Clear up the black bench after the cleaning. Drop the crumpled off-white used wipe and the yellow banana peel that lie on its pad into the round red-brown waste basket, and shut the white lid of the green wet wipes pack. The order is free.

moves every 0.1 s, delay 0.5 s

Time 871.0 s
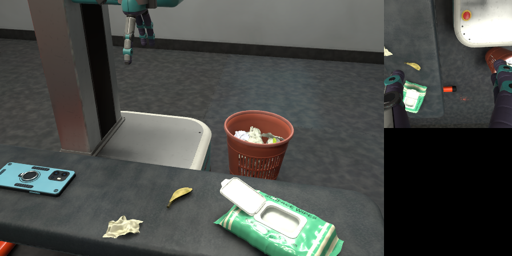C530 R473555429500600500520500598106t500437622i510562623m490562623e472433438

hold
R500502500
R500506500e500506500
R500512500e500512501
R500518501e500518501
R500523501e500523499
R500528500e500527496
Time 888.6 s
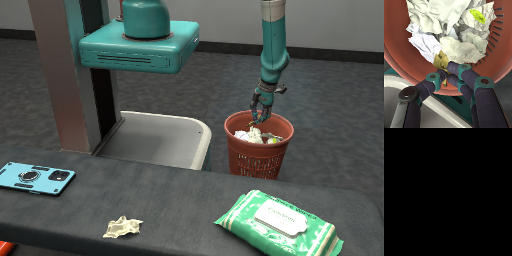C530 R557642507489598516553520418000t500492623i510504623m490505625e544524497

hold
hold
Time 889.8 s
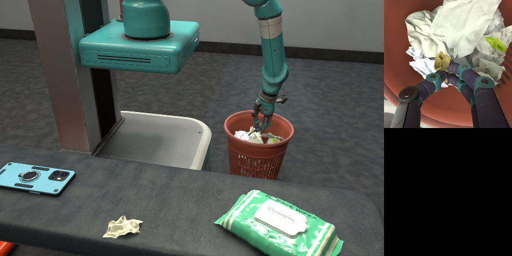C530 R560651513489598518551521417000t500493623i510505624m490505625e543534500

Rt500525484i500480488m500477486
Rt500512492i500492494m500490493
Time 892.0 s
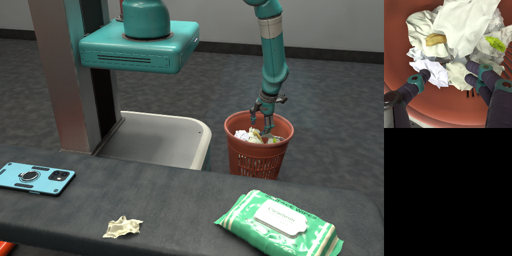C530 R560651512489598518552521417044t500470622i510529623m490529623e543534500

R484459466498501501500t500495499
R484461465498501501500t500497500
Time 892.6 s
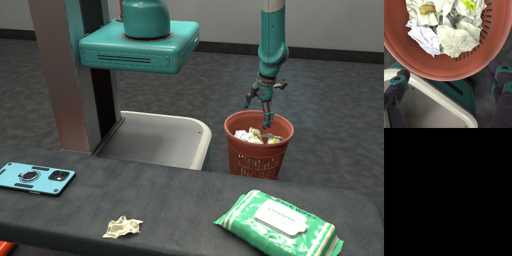C530 R553630497490598515549518415099t500443622i510557623m490557623e542512491

R479472457497502500500
R478474456497502500500
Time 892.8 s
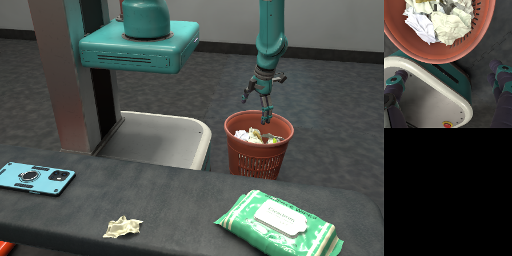C530 R550621489490599514548517414102t500441622i510557623m490557623e540504485

R477478455497502501500
R477481454497502501500
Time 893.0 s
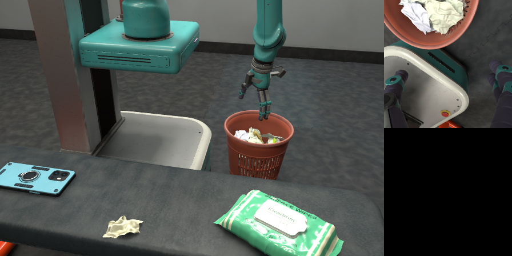C530 R545612479491599513547516413101t500442622i510557623m490557623e534492477

R476485453497502501500
R475488452497502501500
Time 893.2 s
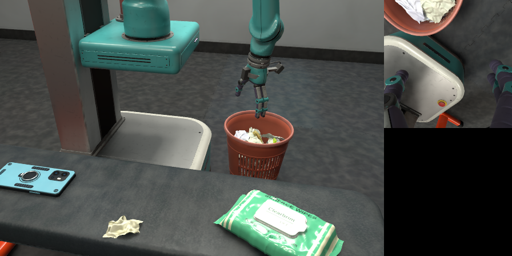C530 R541607473491599511546514412101t500442622i510557623m490557623e531489474

R474492451496503501500
R473494451496503500500
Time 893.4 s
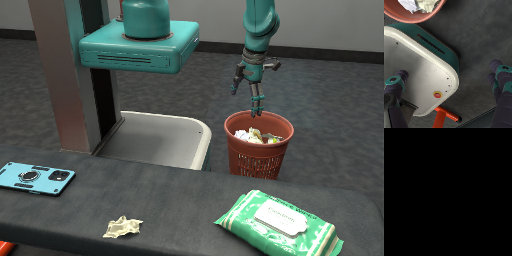C530 R537602464492599510544513411101t500442622i510557623m490557623e526484468

R472496451497502500500
R472498452497502501500
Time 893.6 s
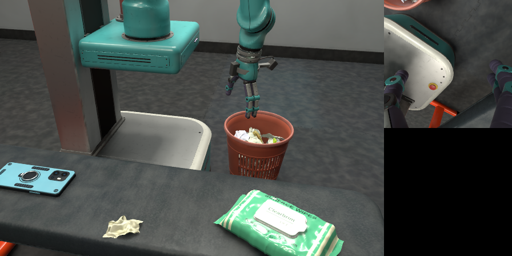C530 R530598452491599508543511410101t500442622i510557623m490557623e517479460

R471500452496503501500
R471500452
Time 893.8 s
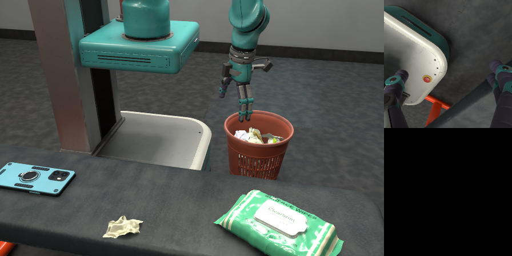C530 R526596444491599507541510409101t500442622i510557623m490557623e514479457

R469500453497502500500
R468501453496502500500
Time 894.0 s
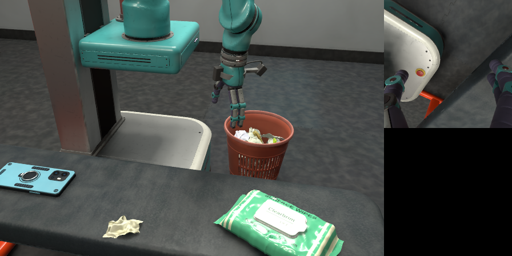C530 R520595434492600505539508408101t500442622i510557623m490557623e509478452

R469500454496503500500
R469500454497503501500
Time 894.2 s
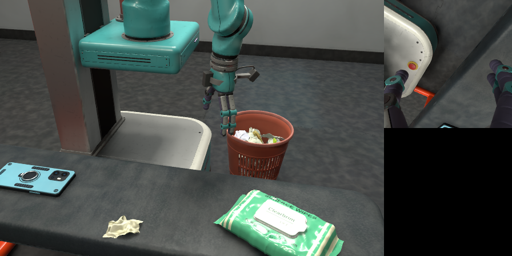C530 R514595424492600503538506408101t500442622i510557623m490557623e504479447

R468500454496503501500
R468501454496503500500
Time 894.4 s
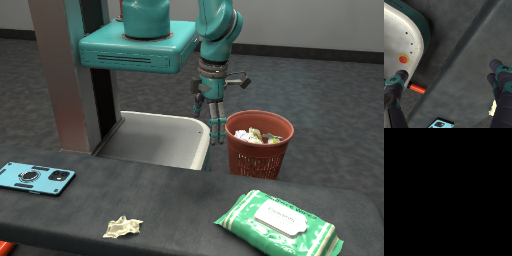C530 R508594414492600502536505407101t500442622i510557623m490557623e499480443

R469504454496502500500
R471507454497502501500
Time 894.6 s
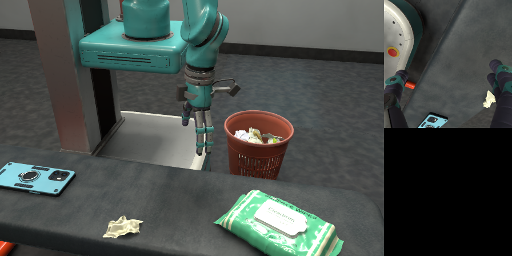C530 R500595402492600499534502406101t500442622i510557623m490557623e491483437

R473509456497502501500
R476511460497502500500
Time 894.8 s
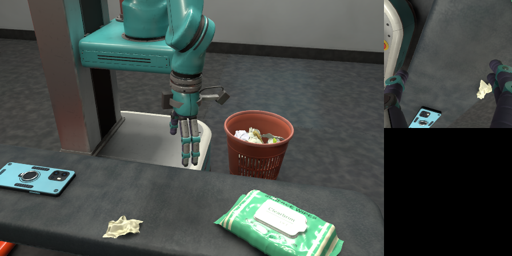C530 R495595395492600498533501405101t500442622i510557623m490557623e489484435

R482510469
R489507479498501500500
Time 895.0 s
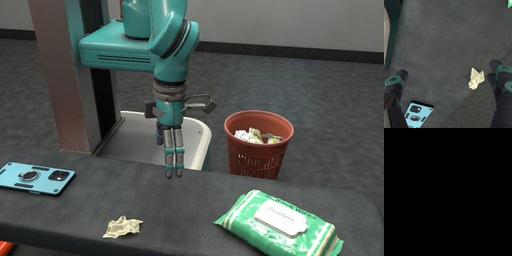C530 R486595383492600495530498405101t500442622i510557623m490557623e482490430

R495504490
hold
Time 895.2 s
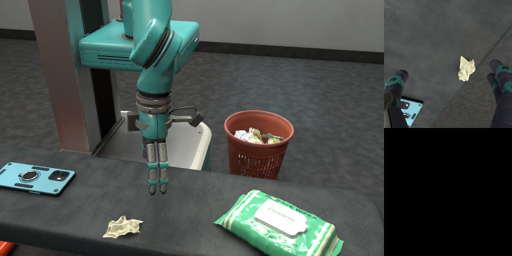C530 R482596376492599494529497404101t500442622i510557623m490557623e480493428

R500500499
hold
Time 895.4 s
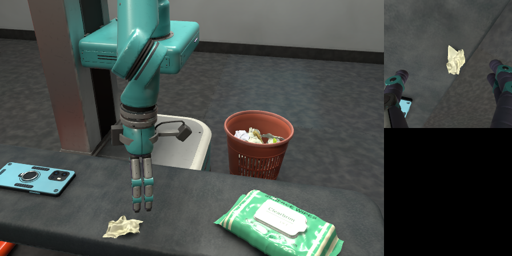C530 R476599367492599493528495404101t500442622i510557623m490557623e476503423

R500500500
R500502500t500504500i500496500m500496500
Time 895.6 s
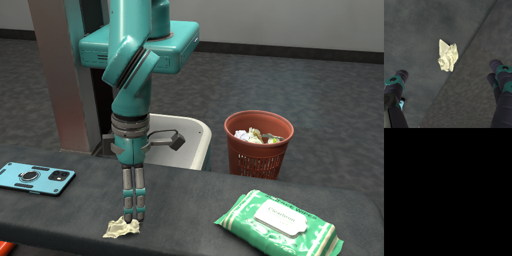C530 R475600365492599492527495404101t500442622i510557623m490557623e475504423

R498512499t500512500i500489500m500488500
R495523498i500489500m500488500
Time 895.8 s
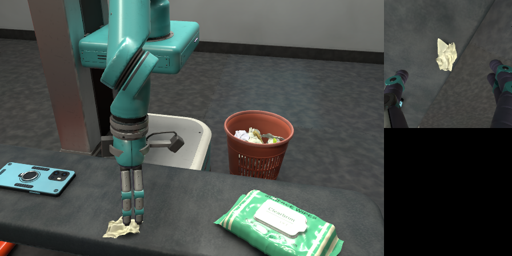C530 R474600365492599492527494404101t500442622i510557623m490557623e475505422

R494528498t500509500i500489500m500488500
R495527498t500505500i500489500m500488500
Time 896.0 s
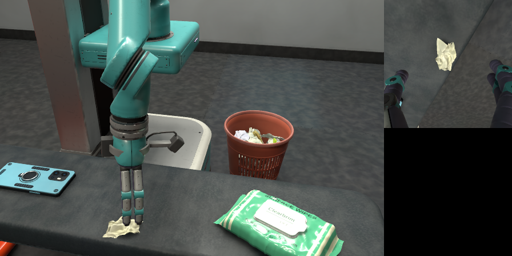C530 R474600364492599492527494404101t500442622i510557623m490557623e475505422

R496522498t500505500i500489500m500488500
R497516498t500505500i500489500m500488500
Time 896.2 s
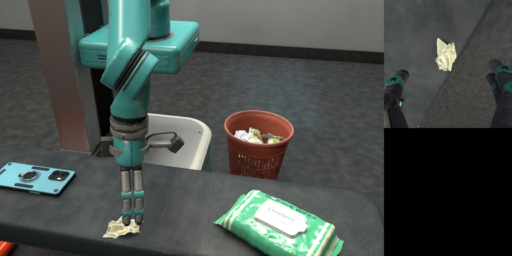C530 R474601364492599491527494404096t500444622i510555624m490555623e475505422

R498509498t500507500i500489500m500488500
Rt500508500i500488500m500488500
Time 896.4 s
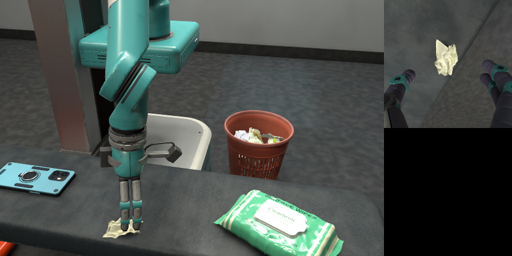C530 R473606364492599492527494404080t500452622i510547623m490546623e474509421

R500501500t500509500i500488500m500488500
Rt500509500i500488500m500488500
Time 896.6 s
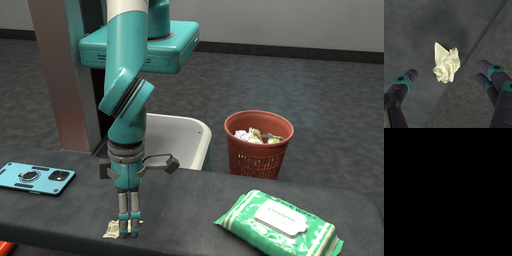C530 R472612363492599492527494404071t500455623i510541624m490540623e474514420

R500501500t500511500i500487500m500488500
R500501500t500512500i500487500m500489500
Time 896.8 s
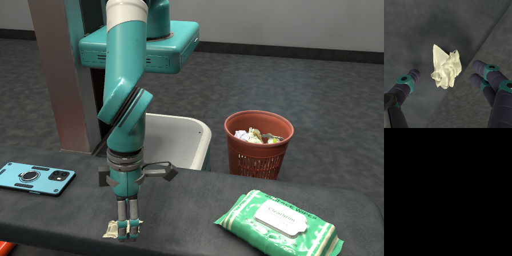C530 R472615363492599492527494404061t500458622i510535624m490533623e474518420

R500502500t500512500i500494500m500494500
R500502500t500513500i500494500m500496500
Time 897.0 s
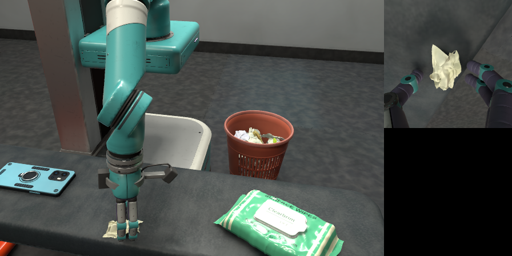C530 R471615363492599492527494404050t500463623i510528624m490526623e473519420

R500502500t500508499i500498499
R500502500t500510496i500489496m500490497
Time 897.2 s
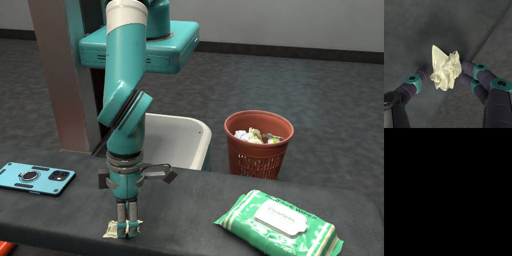C530 R471616363492599491527494404038t500468623i510521624m490519623e473519420

Rt500517492i500482493m500482493
R500499500t500518491i500481492m500482492
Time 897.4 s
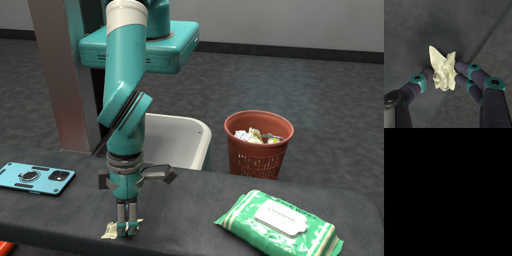C530 R471616363492599491527494404024t500475623i510514624m490513623e473519420

R501491500t500511495i500488495m500488495
R501483501t500509497i500491497m500492497
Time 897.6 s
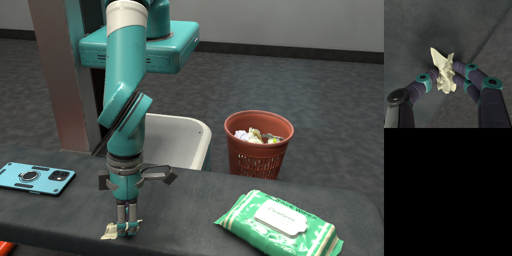C530 R471616363492599491527494404015t500482623i510512624m490511623e473520420

R501477502t500503499i500495499m500496499
R502472502t500499501i500499500m500500501
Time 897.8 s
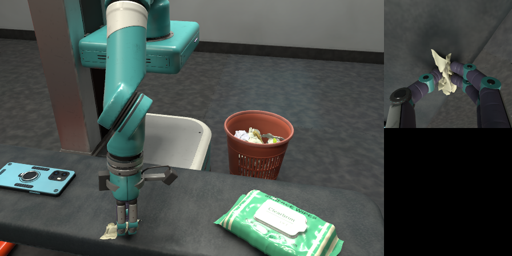C530 R471617363492599492527494404005t500487621i510507622m490507622e473520420

R503466503t500498501i500499500
R504463504
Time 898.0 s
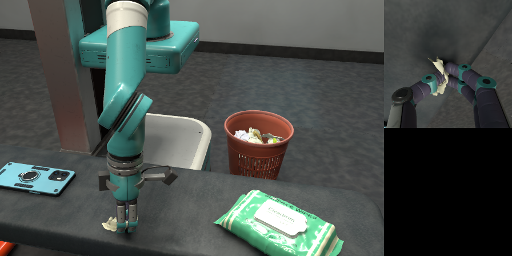C530 R471616363492599492527494404000t500490619i510503621m490502621e473520420

R503470504
R502481502
